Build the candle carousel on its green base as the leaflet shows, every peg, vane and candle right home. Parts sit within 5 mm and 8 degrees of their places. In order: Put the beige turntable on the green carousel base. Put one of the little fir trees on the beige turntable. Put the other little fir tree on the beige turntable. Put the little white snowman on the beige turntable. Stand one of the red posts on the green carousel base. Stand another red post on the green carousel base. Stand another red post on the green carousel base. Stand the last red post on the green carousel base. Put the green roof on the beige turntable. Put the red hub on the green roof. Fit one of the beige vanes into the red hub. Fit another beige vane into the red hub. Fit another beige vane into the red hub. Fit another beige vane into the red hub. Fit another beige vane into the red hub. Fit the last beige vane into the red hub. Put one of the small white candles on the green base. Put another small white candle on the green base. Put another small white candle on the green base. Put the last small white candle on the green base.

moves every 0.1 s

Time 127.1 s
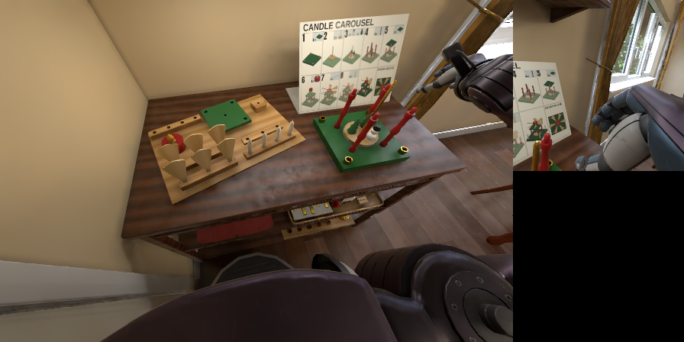C557 R605553351497577563576461552039t513513605i517564605m504564605r490564602l477565592e617546250

R474482514493482474500t500502500i500499500m500499500
R472487513494482474500t500505500i500497500m500498500
R471490513494482474500t500501500i501500500m500499500
R470494513494482474500i500501500
R469496513495482474500t500499500i500501500
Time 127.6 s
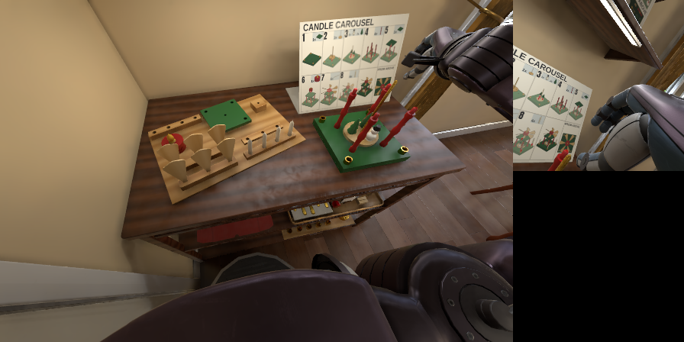C557 R593548357513582556539444573034t513516605i518563606m504563605r490564602l477565592e616545261

R468499513495481474500
R468501512495481475500
R467503511495481476500
R467504511495480476500
R466506510495479475500
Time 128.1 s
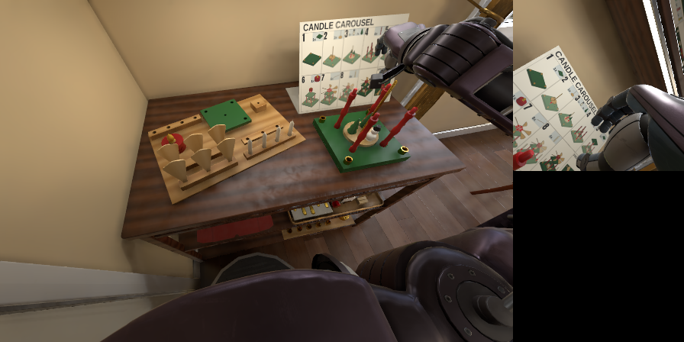C557 R576549363530577556483447583035t513516605i518563606m504563605r490564602l477565592e613545271

R467508510496480475500
R466510509496479476500
R466511509496479476500
R466512508496479477500
R466513507496478477500
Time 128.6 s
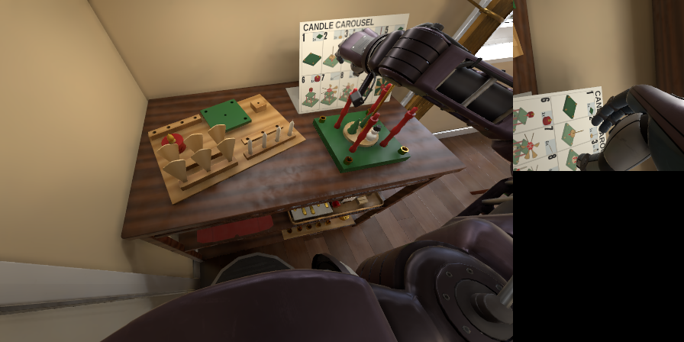C557 R560554368539567564437469571035t513516605i518563606m504563605r490564602l477565592e609546281

R466514507496478477500
R466515506497478477500
R466515506497477478500
R466516505496477478500
R466517505496477479500
